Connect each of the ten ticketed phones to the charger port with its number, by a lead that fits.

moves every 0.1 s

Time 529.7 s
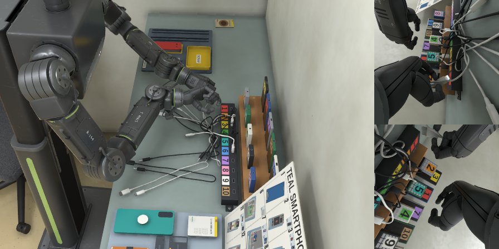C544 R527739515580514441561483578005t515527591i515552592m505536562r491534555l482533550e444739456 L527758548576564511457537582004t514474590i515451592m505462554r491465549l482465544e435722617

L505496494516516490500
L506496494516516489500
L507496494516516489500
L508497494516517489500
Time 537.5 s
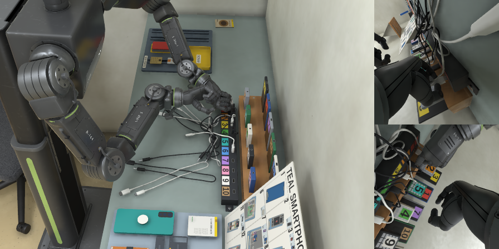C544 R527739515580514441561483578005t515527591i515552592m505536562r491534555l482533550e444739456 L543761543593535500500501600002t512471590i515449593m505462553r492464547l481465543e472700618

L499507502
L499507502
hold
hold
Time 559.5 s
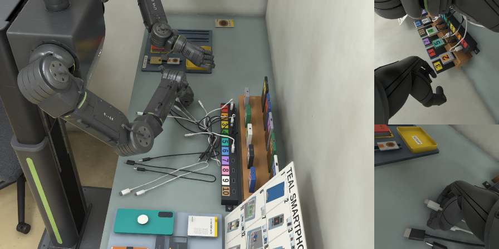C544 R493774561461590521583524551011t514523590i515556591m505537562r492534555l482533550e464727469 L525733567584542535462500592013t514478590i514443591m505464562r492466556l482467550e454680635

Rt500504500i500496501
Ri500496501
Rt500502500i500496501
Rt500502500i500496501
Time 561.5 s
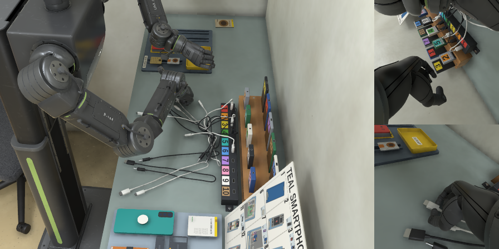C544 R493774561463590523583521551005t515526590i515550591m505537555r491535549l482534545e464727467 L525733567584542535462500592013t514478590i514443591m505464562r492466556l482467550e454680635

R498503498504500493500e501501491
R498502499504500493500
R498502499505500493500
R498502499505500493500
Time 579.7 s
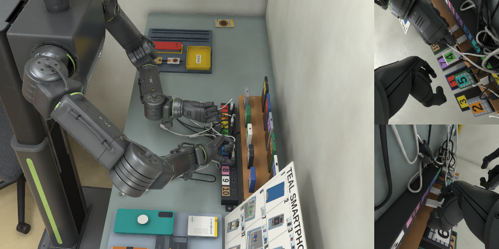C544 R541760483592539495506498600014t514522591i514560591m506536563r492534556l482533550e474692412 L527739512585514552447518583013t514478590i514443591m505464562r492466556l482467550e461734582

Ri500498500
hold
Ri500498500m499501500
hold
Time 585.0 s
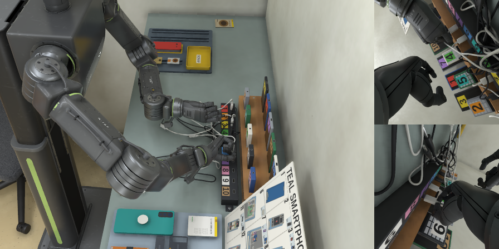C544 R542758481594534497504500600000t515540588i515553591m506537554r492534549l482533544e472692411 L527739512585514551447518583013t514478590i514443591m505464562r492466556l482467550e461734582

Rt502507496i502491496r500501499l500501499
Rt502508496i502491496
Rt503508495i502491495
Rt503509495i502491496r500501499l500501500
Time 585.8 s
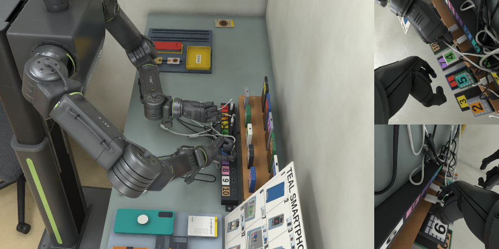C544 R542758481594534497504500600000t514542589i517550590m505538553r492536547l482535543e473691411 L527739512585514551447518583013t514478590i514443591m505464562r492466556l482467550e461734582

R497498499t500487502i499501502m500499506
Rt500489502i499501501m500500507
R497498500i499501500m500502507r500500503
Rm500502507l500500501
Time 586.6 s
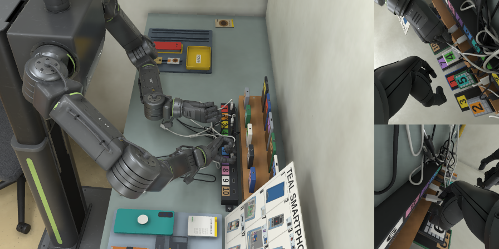C544 R541758481594534497504500600004t514529591i515552593m505537565r492534556l482533549e473691411 L527739512585514551447518583013t514478590i514443591m505464562r492466556l482467550e461734582

hold
Ri500496498m500501500
hold
Rm500500499
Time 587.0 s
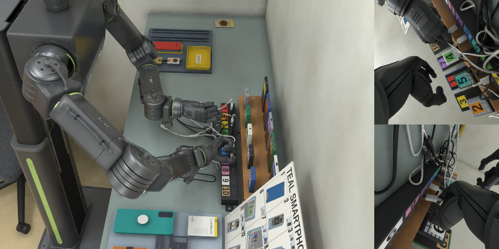C544 R541758481594534497504500600003t514529591i515551592m505537565r492534556l482533550e473691411 L527739512585514551447518583013t514478590i514443591m505464562r492466556l482467550e461734582

hold
Rt501502500i501495499m500500499
R500499502500497500500t501504500i501494500m500500499
R501500503500494500500t500504500
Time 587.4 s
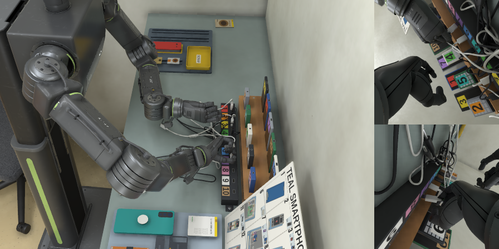C544 R541758481594534497503500600000t515530591i515549592m505537563r492534556l482533550e473691411 L527739512585514551447518583013t514478590i514443591m505464562r492466556l482467550e461734582

R502500504500492500500t500504500i501494499
R503500503500491500500t500503500i501494499
R503500503500491500500t500504500i501494498
R503500502500492500500t500504500i501495498
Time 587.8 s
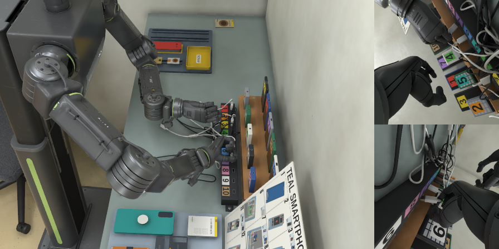C544 R542758482594534506494500600000t515534591i516544593m505537562r492534556l482533550e472691411 L527739512585514551447518583013t514478590i514443591m505464562r492466556l482467550e461734582

R501500502499494500500t500505500i501495498
Rt500505499i500495498
Rt500506499
Rt501504497i500496497m500500499
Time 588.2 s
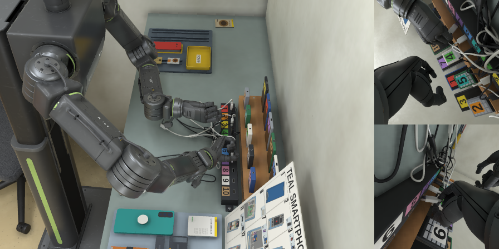C544 R543758483593534511488501599000t514535592i516543593m505537563r492534556l482533550e473691411 L527739512585514551447518583013t514478590i514443591m505464562r492466556l482467550e461734582

Rt502507495i502493495m500500498r500500498l500500499
Rt502510494i502490493m500500497r500500497l500500498
Rl501500498
Rt501509495m500500497r500500497l501500498
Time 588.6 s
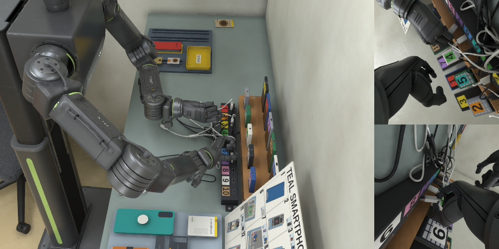C544 R543758483593534511488501599000t514536591i517543593m505537560r492534553l482533548e473691411 L527739512585514551447518583013t514478590i514443591m505464562r492466556l482467550e461734582

Rl501500498
Rm500500497r500500498l500500498
Rt503509495r500500498l500500498
Rm500500497r500500498l500500498
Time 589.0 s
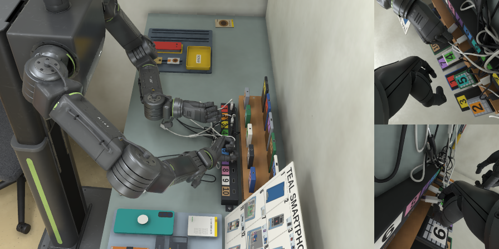C544 R543758483593534511488501599000t513537591i517543593m505537557r492533551l482533546e473691411 L527739512585514551447518583013t514478590i514443591m505464562r492466556l482467550e461734582

Rr499500498
Rm500500498r499501498l500501498
Rm500500498
Rm500500498
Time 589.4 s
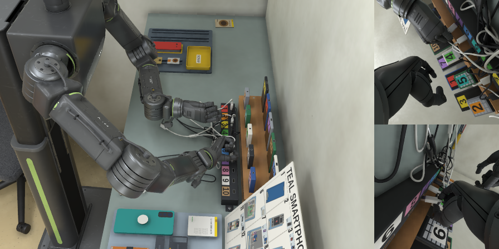C544 R543758483593534511488501599000t513537591i517543593m505537555r492534549l482534544e473691411 L527739512585514551447518583013t514478590i514443591m505464562r492466556l482467550e461734582

Rm500500498r500501499l500501499
Rr500501499
Rr500501499
Rr500501499
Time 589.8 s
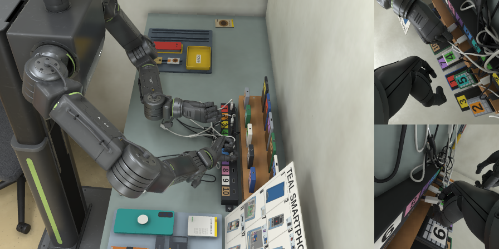C544 R543758483593534511488501599000t513537591i517543593m505538554r492535547l482535543e473691411 L527739512585514551447518583013t514478590i514443591m505464562r492466556l482467550e461734582

hold
Rr500501500
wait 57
Re497504499
Re491511496
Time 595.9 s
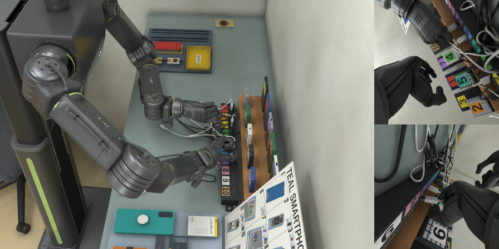C544 R543758483593534511488501599000t513537591i517543593m505538553r492536547l482535543e473691411 L527739512585514551447518583013t514478590i514443591m505464562r492466556l482467550e461734582

Re484520494
Re479525493
Re478527494
R499497499500501500500e480523495 L499499503501500501500
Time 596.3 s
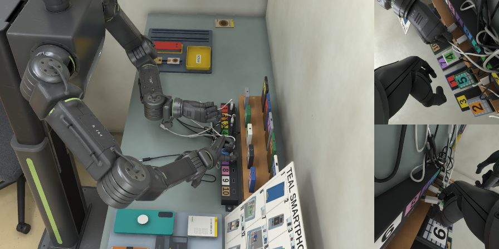C544 R543758483593534511488501599000t513537591i517543593m505538553r492536547l482535543e467698408 L527739512585514551447518583013t514478590i514443591m505464562r492466556l482467550e461734582

R498492500500503501500e485514495 L499498508501501502500e496500507
R496486501501505502500e493502495 L498496514501502504500e491500514
R493483502501507503500e500491494 L498495519501503505500e485501518
R489484503501508506500e506482495 L497494523501503507500e482500522
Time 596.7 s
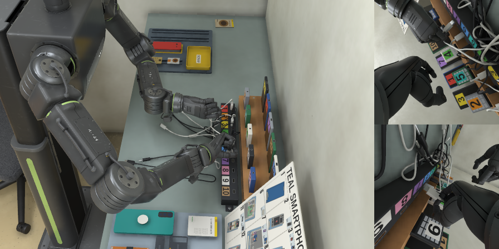C544 R542755483593536507493500600000t513537591i517543593m505538553r492536547l482535543e463700406 L527739516585517550448515584013t514478590i514443591m505464562r492466556l482467550e459734586

R483489503501510509500 L498492527502504507500e485497525
R477493502502513512500 L498491529502504508500
R471497502503516514500 L498491531502505509500
R467498502503517516500 L498491532502505509500
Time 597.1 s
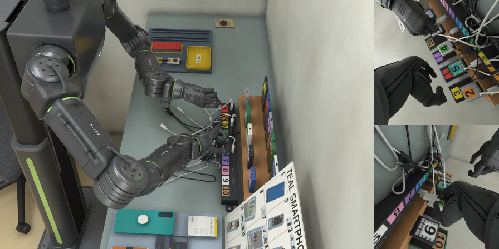C544 R534752483587548494509497600000t513537591i517543593m505538553r492536547l482535543e466693405 L527736526585525546451508587013t514478590i514443591m505464562r492466556l482467550e455732595

R465499503503518518500 L497491532502505509500
R464499504503517519500 L497491531502505509500
R462500505503516520500e508490503 L497491528502504508500
R461500506504513521500e508489503 L498493521501503506500
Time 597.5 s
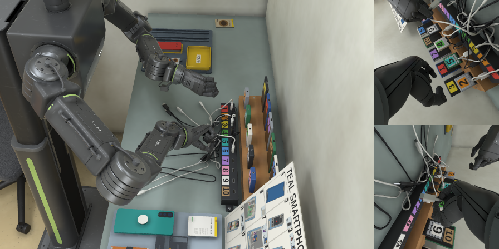C544 R522753484573566480528497596000t513537591i517543593m505538553r492536547l482535543e468690405 L526734535585532542456501590013t514478590i514443591m505464562r492466556l482467550e455725607

R460502507504509523500 L499495513
R461502510504504524500 L499498505500501502500
R461504512504499525500
R464505513505495524500
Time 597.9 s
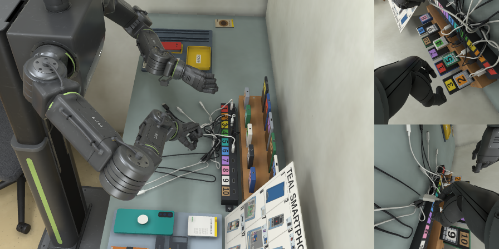C544 R509754487552583480533502594000t513537591i517543593m505538553r492536547l482535543e470686406 L526733537585534541457500590013t514478590i514443591m505464562r492466556l482467550e455722611

R467506514505492523500
R470507515506490522500
R472507516506488522500
R473508516506486522500
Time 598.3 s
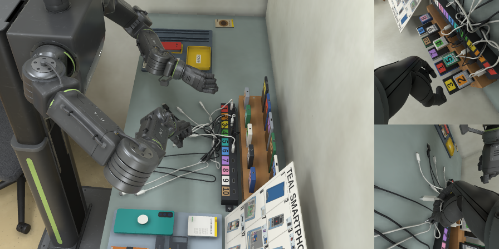C544 R498757492531595490521503598000t513537591i517543593m505538553r492536547l482535543e473681407 L526733537585534541457500590013t514478590i514443591m505464562r492466556l482467550e455722611

R474509516505485521500
R475509515504484520500
R476510514503483519500
R480509512502484516500
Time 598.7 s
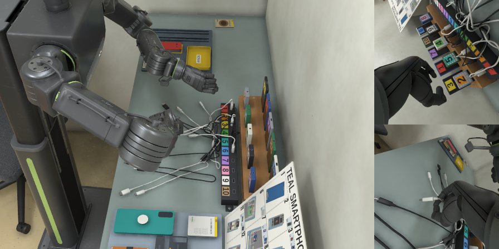C544 R490760496512599497505502600000t513537591i517543593m505538553r492536547l482535543e480673414 L526733537585534541457500590013t514478590i514443591m505464562r492466556l482467550e455722611

R485508508501486513500e531460552
R489507506500488510500e525466550
R493507504499490507500e515484533 Le500500501
R493507505499490506500e502515503
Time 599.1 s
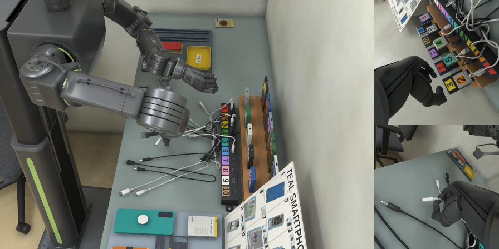C544 R486764499499600498488502599000t513537591i517543593m505538553r492536547l482535543e489662429 L526733538585534541457500590013t514478590i514443591m505464562r492466556l482467550e455722611

R490509506499486508500e495536490
R485511507499481511500e492547486
R485512506499480512500
R486514506500482510500
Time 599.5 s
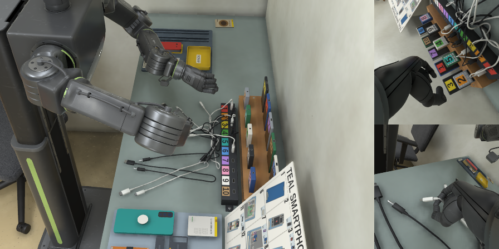C544 R482767501489599495469501595000t513537591i517543593m505538553r492536547l482535543e487674427 L526733537585534541457500590013t514478590i514443591m505464562r492466556l482467550e455722611

R489516505500486507500
R492517503500489504500
R495517501
R496513500500496500500 L499499500
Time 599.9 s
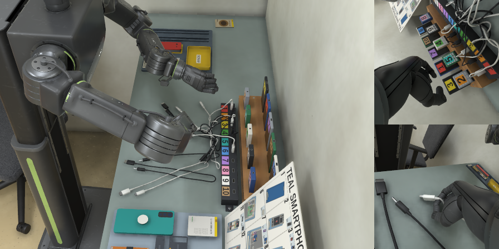C544 R479773502484598493458499591000t513537591i517543593m505538553r492536547l482535543e486683428 L526733537585534541457500590013t514478590i514443591m505464562r492466556l482467550e455722611

R497508500500498500500
hold
hold
hold
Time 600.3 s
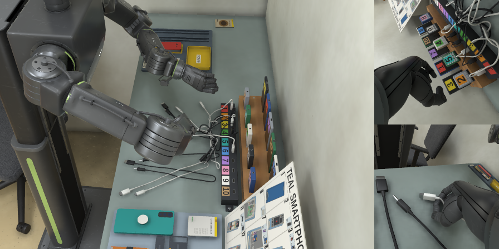C544 R479774502484598493457499590000t513537591i517543593m505538553r492536547l482535543e486685429 L526733538585534541457500590013t514478590i514443591m505464562r492466556l482467550e455721611

hold
hold
R500500499
R500500498 L499500499
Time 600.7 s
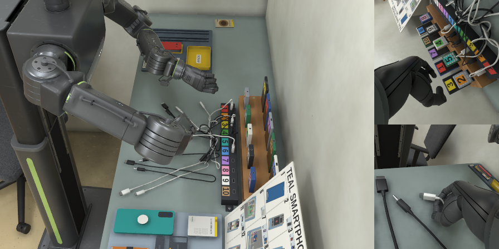C544 R479775502484598493457499590000t513537591i517543593m505538553r492536547l482535543e486685429 L526733538585534541457500590013t514478590i514443591m505464562r492466556l482467550e455721611

hold
hold
L499499499
hold
hold
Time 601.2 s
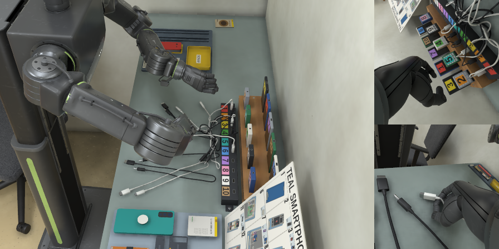C544 R479775501484598493457500590000t513537591i517543593m505538553r492536547l482535543e486685429 L526733537585534541457500590013t514478590i514443591m505464562r492466556l482467550e455722611

hold
hold
hold
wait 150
Rt502504496i501495495m500500501r500500501l500500501
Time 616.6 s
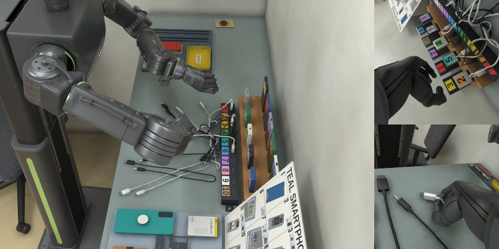C544 R479775501484598493457500590000t513537591i517543593m505538553r492536547l482535543e486685429 L526733537585534541457500590013t514478590i514443591m505464562r492466556l482467550e455722611

Rt501493500i499506498m500500505l501499504
Rt501484501i498515499m500499507r500498504l501497505
Rt500482501i497517500m500501506r500498507l501498505
Rm500500506
